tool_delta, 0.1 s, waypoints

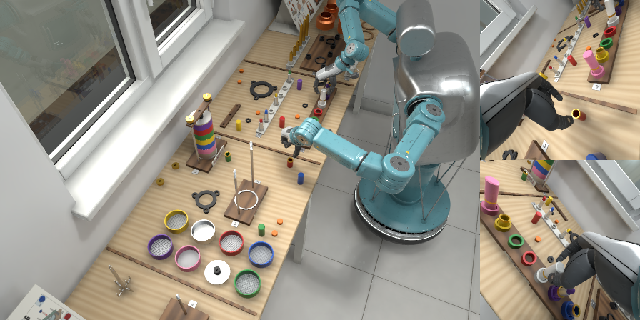R 289 1083 1270, 1 100 0, -98 1 18, 16, tips 15 25 124, 15 68 125, 7 44 68. L 127 1086 956, 0 100 0, 50 0 -87, 24, tips 15 -20 124, 15 -74 125, 6 -43 74. Base. Camera 1177, -4 76 64, 100 5 0

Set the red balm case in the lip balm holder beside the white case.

R498500500500500501498t500502500i500498500m499500506 L501500499500501500501t500500500i500500500m500500500 B500500500
